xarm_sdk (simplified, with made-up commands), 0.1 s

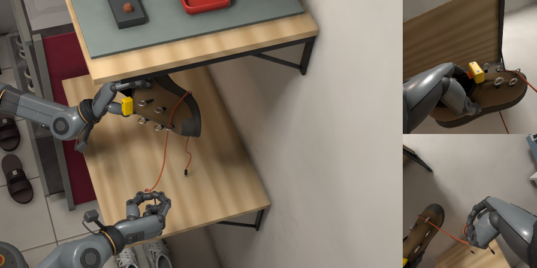R 570 -271 267, 52 84 -18, 85 -53 -2, 0, tips 17 40 107, 24 49 108, 6 45 63, -14 42 56. L 631 -30 310, 95 -32 -1, -10 -25 -96, 58, tips 17 -9 124, 27 -81 125, 6 -86 125, -16 -88 121. Camera 323 -1005 1558, 25 53 -81, 93 -36 5
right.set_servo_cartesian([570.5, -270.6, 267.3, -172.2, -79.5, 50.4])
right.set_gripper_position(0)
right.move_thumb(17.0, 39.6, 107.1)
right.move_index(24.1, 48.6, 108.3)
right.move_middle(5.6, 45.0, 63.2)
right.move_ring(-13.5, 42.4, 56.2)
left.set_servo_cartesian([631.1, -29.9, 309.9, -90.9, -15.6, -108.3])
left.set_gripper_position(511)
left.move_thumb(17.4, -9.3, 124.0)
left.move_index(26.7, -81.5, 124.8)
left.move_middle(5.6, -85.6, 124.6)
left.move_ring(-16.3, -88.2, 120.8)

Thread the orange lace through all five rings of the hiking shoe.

right.set_servo_cartesian([574.4, -269.7, 319.6, -170.6, -81.7, 49.9])
right.move_thumb(18.5, 46.8, 103.7)
right.move_index(23.1, 41.6, 103.5)
right.move_middle(5.6, 44.8, 63.8)
right.move_ring(-13.3, 41.7, 56.9)
left.set_servo_cartesian([632.2, -29.9, 281.6, -91.2, -14.0, -108.7])
left.set_gripper_position(378)
left.move_thumb(23.3, -60.2, 108.0)
left.move_index(26.7, -53.7, 118.9)
left.move_middle(5.6, -70.5, 122.2)
left.move_ring(-22.3, -82.3, 120.8)
